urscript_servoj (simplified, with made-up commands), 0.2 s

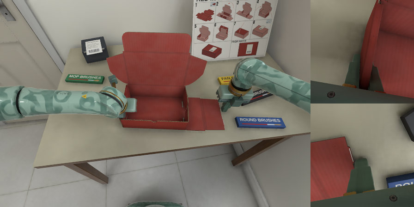R joints 63 47 -70 90 97 -100 72, 505 -290 12, -1 0 -100, -3 -100 0, 0. L joints 76 34 -100 109 56 -84 112, 507 120 24, 52 -3 -86, -4 -100 1, 9. Torso joints 290. Base. Head 0 55. Camera 156 0 544, 58 0 -82, 0 -100 0
right: servoj([1.1014, 0.8204, -1.2197, 1.5639, 1.6915, -1.7397, 1.2642])
right: rq_move(255)
left: servoj([1.3270, 0.5958, -1.7438, 1.9070, 0.9710, -1.4727, 1.9565])
left: rq_move(233)
set_torso([0.290])
set_base([0.000, 0.000, 0.0000])
set_head([0.0003, 0.9590])

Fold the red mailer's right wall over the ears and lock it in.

right: servoj([1.1014, 0.8013, -1.2252, 1.5559, 1.6842, -1.7398, 1.2731])
left: servoj([1.3061, 0.5954, -1.7500, 1.8935, 0.9069, -1.4497, 1.9688])
left: rq_move(236)
set_base([0.000, 0.000, -0.0001])
set_head([0.0033, 0.9596])
